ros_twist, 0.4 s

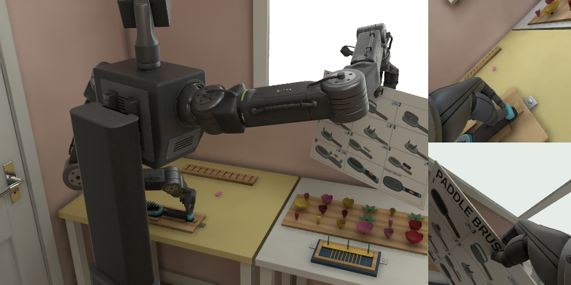R 559 -402 1327, 0 0 -100, 100 0 0, 0, tips 12 30 105, 16 42 105, 4 41 103, -11 38 102, -23 41 92. L 281 126 855, 1 0 -100, -94 -34 -1, 0, tips 13 -32 104, 14 -44 105, 5 -36 62, -8 -34 55, -18 -33 50. Base. Camera -708 -958 1758, 66 64 -40, 68 -73 -4

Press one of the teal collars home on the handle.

right_twist: {linear: {x: 0.000, y: 0.000, z: 0.000}, angular: {x: 0.00, y: 0.00, z: 0.00}}
right_gripper: {position: 0.000}
right_thumb: {thumb_x: 0.000, thumb_y: 0.000, thumb_z: 0.000}
right_index: {index_x: 0.000, index_y: 0.000, index_z: 0.000}
right_middle: {middle_x: 0.000, middle_y: 0.000, middle_z: 0.000}
right_ring: {ring_x: 0.000, ring_y: 0.000, ring_z: 0.000}
right_little: {little_x: 0.000, little_y: 0.000, little_z: 0.000}
left_twist: {linear: {x: -0.001, y: 0.000, z: -0.021}, angular: {x: 0.00, y: 0.00, z: 0.00}}
left_gripper: {position: 0.000}
left_thumb: {thumb_x: 0.000, thumb_y: 0.001, thumb_z: 0.003}
left_index: {index_x: -0.001, index_y: -0.007, index_z: 0.003}
left_middle: {middle_x: 0.000, middle_y: 0.001, middle_z: 0.004}
left_ring: {ring_x: 0.000, ring_y: 0.002, ring_z: 0.000}
left_little: {little_x: 0.001, little_y: 0.000, little_z: 0.001}
cmd_vel: {linear: {x: 0.000, y: 0.000}, angular: {z: 0.000}}
